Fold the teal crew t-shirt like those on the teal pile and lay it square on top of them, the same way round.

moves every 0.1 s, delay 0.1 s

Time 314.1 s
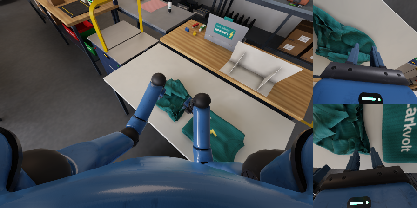C560 R547675338496596529571524433034e552653251 L497675366496598520410488542035e465641286 E500560

R483500472497500496500 L476499518496496496500
R486500478 L481499514497497497500
R493500489499500499500 L491500507
L498500502
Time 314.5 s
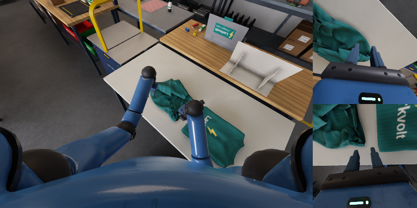C560 R540675328500596526572518433034e553653242 L488675373500599514407495538035e462639292 E500560

L500500500500500500500
hold
hold
B501501499
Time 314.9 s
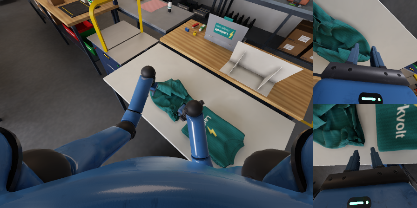C560 R540675328501597526572518433034e553653242 L488675373500599514407495538035e461639293 E500560

B503506494
B507513487
B511521479
B516528472
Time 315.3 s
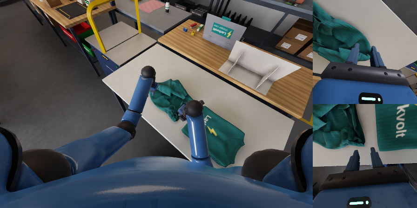C560 R540675328500597526572518433034e552653242 L487675373500599514407494538035e461639292 E500560

B519535466
B523540460
B526545455
B528548451
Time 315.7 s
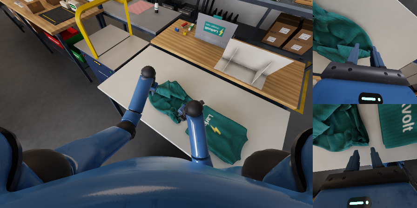C560 R540675328501597526572518433034e555653242 L488675373500599514407495538035e463639291 E500560

R500500501 B530552447
B533555443
B534557441
B535558439
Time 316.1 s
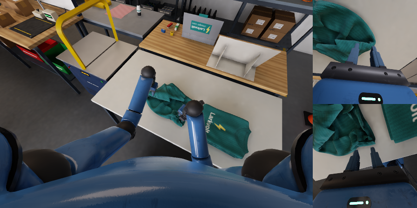C560 R540675328501597526572518433034e555653242 L488675373500599514407495538035e463639290 E500560

B535559439
B535559440
B534557442
B533555443
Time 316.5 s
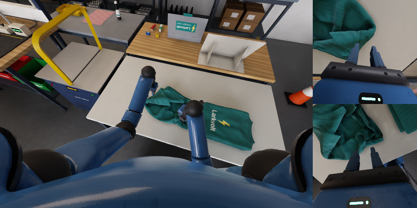C560 R540675328501597526572518433034e556653242 L488675373500599514407495538035e463639290 E500560

B531552446
B528548450
B525544456
L502499499 B522539461
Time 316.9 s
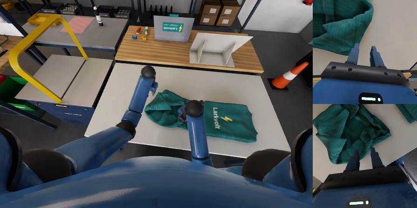C560 R541675328501597526572517433034e556653241 L488675373500599514407495538035e463639290 E500560

B518533466
B514526473
B511520480
B507513487
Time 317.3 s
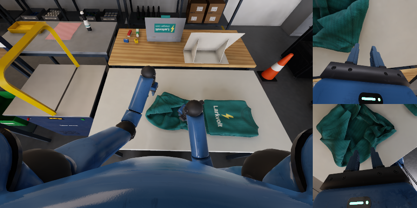C560 R541675328501597526572517433034e555653241 L488675373500599514407495538035e463639291 E500560

B503506494
L501499499
hold
hold
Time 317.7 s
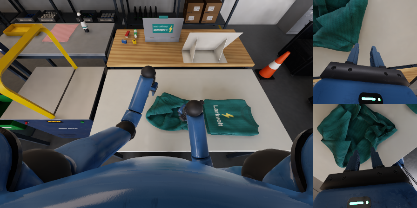C560 R540675328501597526572518433034e553653242 L488675373500599514407495538035e461639292 E500560

hold
hold
R501502500499499500495 L499503501499500497510
R505504498499497499500 L501505502499499494500
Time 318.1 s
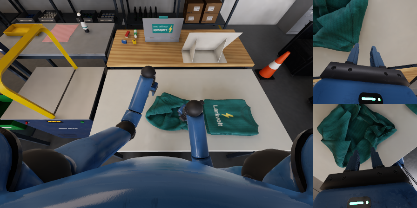C560 R540675328501597526572518433034e553653242 L488675373501599514407495538035e461639292 E500560

R507505497499496499500 L502507502499499492500
R507506497499496499500 L502508502499499490500
R508507496499495499500 L501509503499499489500
R508507496498494499500 L501509503499499489500
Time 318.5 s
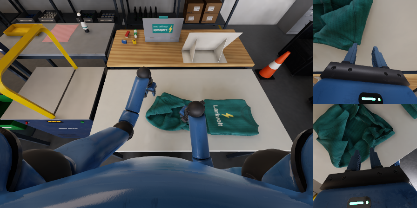C560 R543678327500597524576515437029e553653241 L488678374514598512407509536045e458639293 E500560

R509507497498494499500 L501510504498499488500
R510508497498494499500 L501511504498499487500
R510509496498494499500 L501510504498499486500
R510509496498494498500 L502510503498499486500
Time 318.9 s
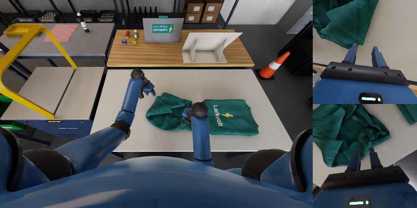C560 R547681325499598521582512444029e553653239 L489683376532594510410527534045e455640293 E500560

R510508496498493498500 L502511504499498486500
R510508496498493499500 L501511504499498487500
R510509496498494499500 L500510504498499487500
R510508496499494499500 L501509504498499487500
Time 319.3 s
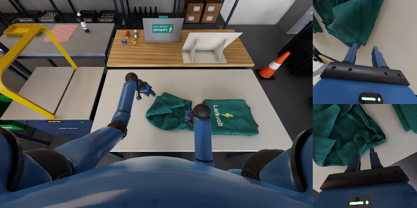C560 R552685324499598518588509453029e552653237 L490688378551586508417546531045e451640293 E500560

R509507497499494499500 L501509504498499488500
R509507497498495498500 L501508503499499488500
R508507497498495498500 L501507503499499489500
R508506497499495499500 L500507503499499490500
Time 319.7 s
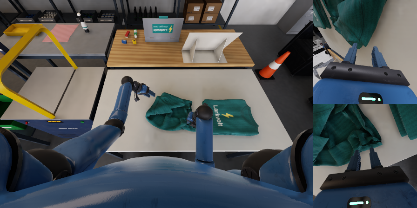C560 R556689322500599515592506460029e552653236 L490692379566575507427562529045e447639296 E500560

R507505497499496499500 L500506502499499492500
R505504498499497499500 L500505502499499493500
R503503499
L500501500
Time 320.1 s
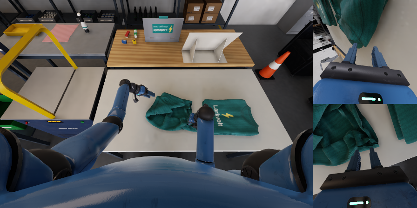C560 R559691321500599514594505465029e551653236 L490695380574566507435571527045e445637299 E500560

L500500500500500500500
hold
L500499500
hold
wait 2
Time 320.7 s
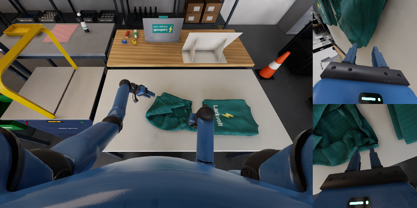C560 R559691321500599514594505465029e551653236 L490695380575566507435571527045e445636299 E500560

R501499500 L501500500
hold
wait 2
R500503499499499500500 L502502499499500499500
R500505499 L504504499499500497500
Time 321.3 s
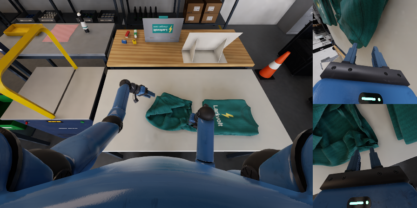C560 R559691321500599514594505465029e551653236 L490695380575566507435571527045e445636299 E500560

R501507499499499500500 L506505500499500497500
R501509499499498500500 L506506500499500497500
R501510499499498500500 L507507500498500496500
R501510499498499500500 L507506500498500496500
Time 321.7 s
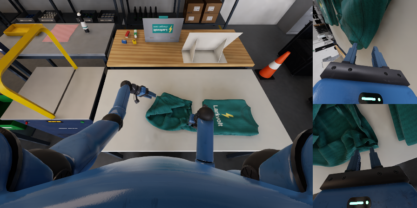C560 R559694321500599512595504468029e551653236 L493697380577563506438574525045e446635301 E500560

R501510499498499500500 L508506500499500496500
R501511499498498500500 L508506500499500496500
R501511499498498500500 L508505500
R501511499499498500500 L508505500
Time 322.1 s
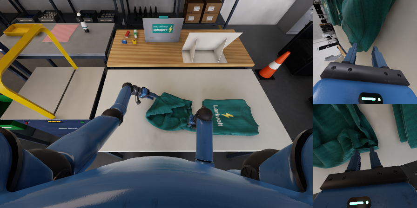C560 R560699320500600509595503470029e551653236 L496700380581558504443579523045e446630307 E500560

R501511499499498500500 L508506500
R501510499498498500500 L508505501
R501509499 L508505500
R500509499499499500500 L508504500
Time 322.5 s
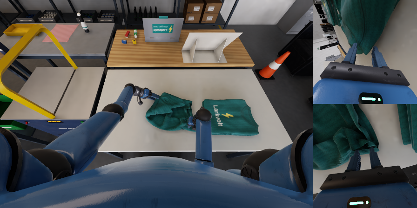C560 R560704320499600507596502473029e551653237 L500703381582558504443579523045e448626311 E500560

R500508499499499500500 L508503500e505478519
R501505499499499500500 L506501499e505473522
R501503499 L503500499e503483513
hold
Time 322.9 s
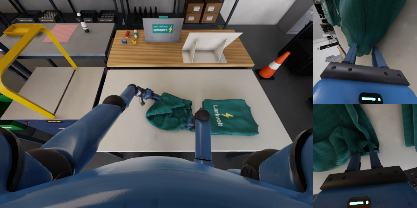C560 R560708320499600505597502474029e551653237 L503704380582558504443579523045e450618318 E500560

hold
hold
hold
hold
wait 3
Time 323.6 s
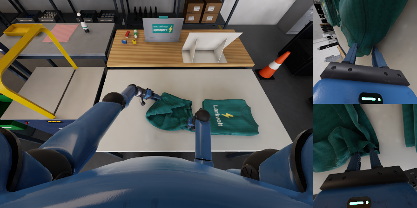C560 R560708320499600505597502474029e551653237 L503704380581558504443579523045e450617319 E500560

R500501500
R500502500
R500503500
R500503500
R500503500
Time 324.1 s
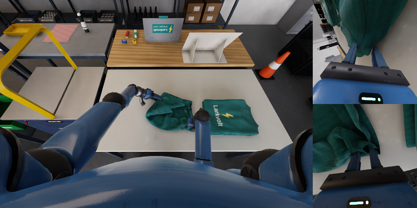C560 R560709320499600505597502474029e551653238 L503704380581558504443579523045e450617319 E500560

R500502500
R500502500
R500503500
R500503500
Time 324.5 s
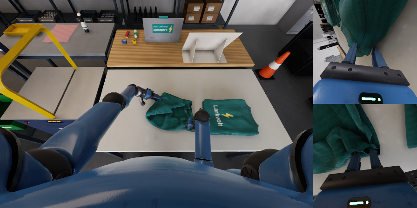C560 R560710320499600505597502474029e551653238 L503704380581558504443579523045e450617319 E500560

R500502500
hold
hold
R500501500
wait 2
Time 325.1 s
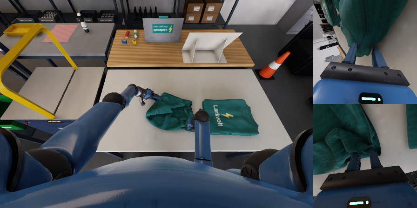C560 R560711320499600505597502474029e551653238 L503704380581558504443579523045e450617319 E500560

L500500500500500500490
L500500500500500500490
R500501500 L500500500500500500490
R500502500
hold
L500500500500500500490
L501500500500500500490
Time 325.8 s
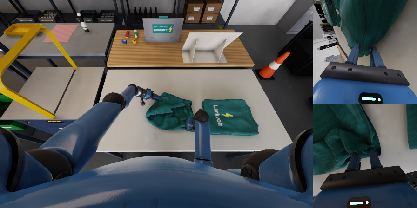C560 R560711320499600505597502474029e551653238 L503704380582558504443579523028e451617319 E500560

L501500500500500500490
L500500500500500500490
L500500500500500500490
hold
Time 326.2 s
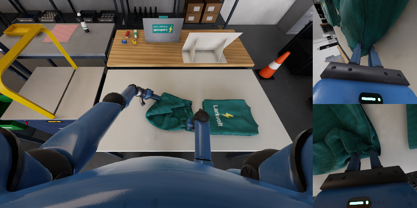C560 R560711320499600505597502474029e551653238 L504704380582558504443579523023e451617319 E500560

L500500500500500500492
L500500501500500500493
L500500501500500500495
hold
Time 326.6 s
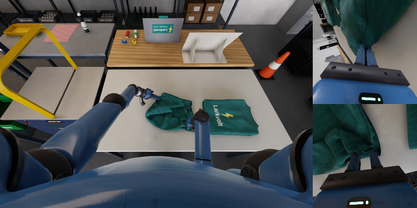C560 R560711320499600505597502474029e551653238 L504704380582558504443579523008e450618318 E500560

hold
hold
hold
hold
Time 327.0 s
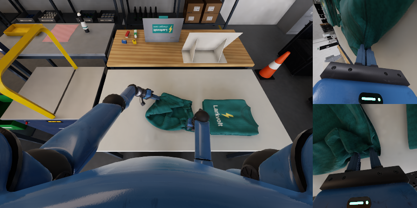C560 R560711320499600505597502474029e551653238 L503704380582558504443579524006e450618318 E500560

hold
hold
hold
hold
hold
hold
L500500500
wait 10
L500500501e500511491
L500496502500500501500e499527477
L499491500499499502500e498532470
L497487499500499502500
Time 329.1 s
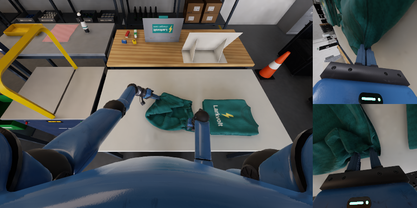C560 R560711320499600505597502474029e551653238 L503703381581559504442578523006e450624313 E500560

L495485498500498503500
L494483498500498504500
R500502500 L492484498500498503500
L490485498500497503500
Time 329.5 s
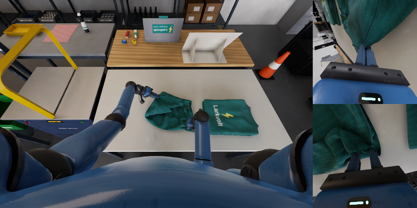C560 R560711320499600505597502474029e551653238 L501696380578563506438575521006e449635301 E500560

L489486498499497503500
L487487498499496503500
L485489497499496503500
L483490496499496502500
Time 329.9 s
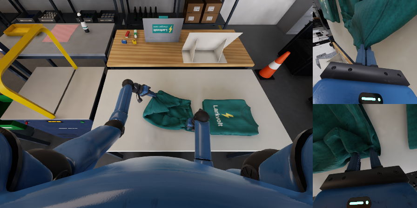C560 R560711320499600505597502474029e551653238 L495690379574566509433572517006e447639295 E500560

L482491496499496502500
L482493496499496503500
L482495496499496503500
L486497497
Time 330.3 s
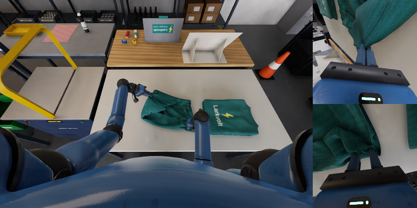C560 R560711320499600505597502474029e551653238 L487687377571569513429570512006e445642290 E500560

L493499498
hold
hold
hold
hold
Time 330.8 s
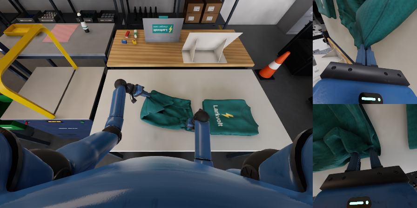C560 R560711320499600505597502474029e551653238 L485686376570570514429569511006e444643288 E500560

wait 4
L493494500499497501500
L485488499498494501500
L482486498498493501500
L481486497498493501500
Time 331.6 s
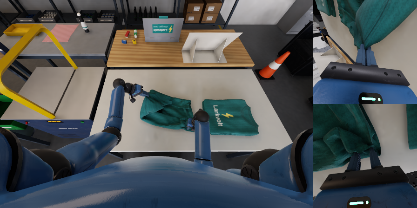C560 R560711320499600505597502474029e551653238 L481684376569571516428569507006e443644286 E500560

L481486496498492500500
L480486495499492500500
L479487494499492501500
L478488494498491501500
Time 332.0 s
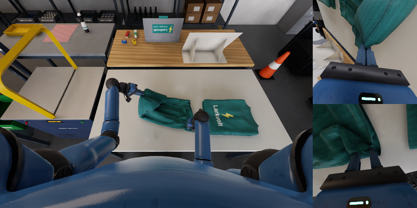C560 R560711320499600505597502474029e551653238 L473677374566571522427569496006e441646282 E500560

L478490493497491501500
L477492492497491501500
L477493492498490501500
L476496491497490501500
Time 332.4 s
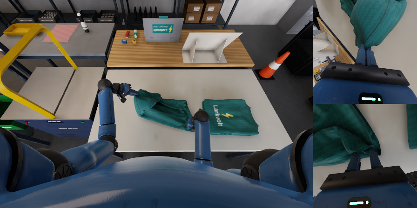C560 R560711320499600505597502474029e551653238 L463673370562573529428567484006e439648277 E500560

L475497489497489500500
L475498487496488500500
L475498485496487500500
L474498484496487501500
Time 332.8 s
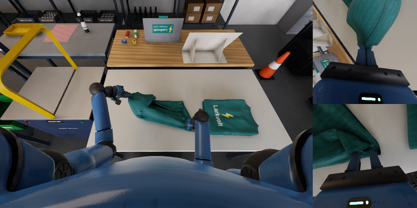C560 R560711320499600505597502474029e551653238 L452672365556575535431566469006e438650270 E500560

L475498483496487501500
L477498483497488501490
L478499482497488501500
L479500482496488500500
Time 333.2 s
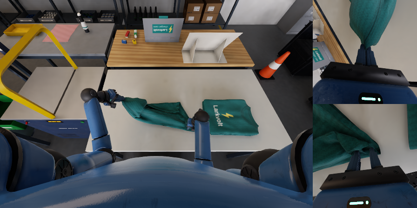C560 R560711320499600505597502474029e551653238 L441671358548577541439563452006e438652262 E500560

L481501482495487500500
L482503481494487501500
L484506481494487502500
L485508482495488501500
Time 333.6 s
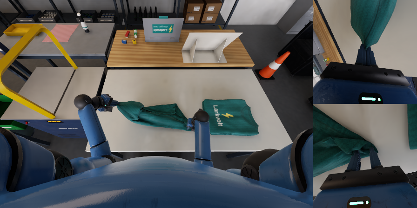C560 R560711320499600505597502474030e551653238 L433672349540581544449559437005e440653255 E500560

L486509482495488501500
L488509482495489501500
L489510483495490501500
R501502499 L491510484495491501500
